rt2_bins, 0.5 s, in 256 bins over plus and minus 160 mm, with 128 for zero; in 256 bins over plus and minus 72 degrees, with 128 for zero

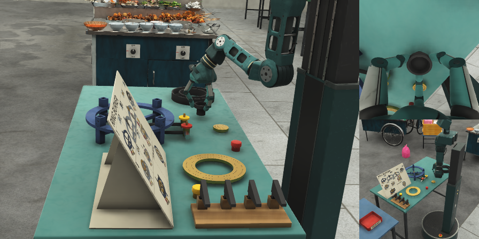R 223 -278 55, 0 0 -100, -94 34 0, 48, tips 0 -32 152, 29 17 152, -28 16 152. Base. Camera 848 1333 614, -30 -89 -34, -95 30 5

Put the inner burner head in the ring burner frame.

0 211 109 163 124 126 149 197 128 128 128 128 128 128 128 128 128 128 128 128
